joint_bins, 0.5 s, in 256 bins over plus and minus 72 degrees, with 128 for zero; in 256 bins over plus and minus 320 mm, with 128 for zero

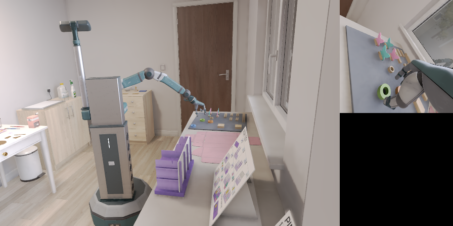R joints 80 62 66 9 -11, 195 -739 72, -10 -13 -99, 32 -94 9, 36, tips 15 11 124, 15 82 126, 7 43 74. Torso joints 649. Base. Camera -1806 -570 669, 96 5 -28, 4 -100 -5

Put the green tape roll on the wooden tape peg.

129 129 126 129 127 97 128 128 128 128 128 128 128 128 128 128 131 128 128
